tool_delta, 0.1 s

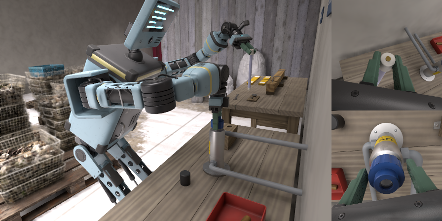R 196 348 856, 1 100 0, 39 0 92, 65. L 439 90 1184, 37 58 -73, -89 1 -45, 21. Base. Camera 566, -2 31 95, 100 5 0

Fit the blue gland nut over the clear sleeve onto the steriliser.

R500500500500501448500 L500500500500500500494 B500500500
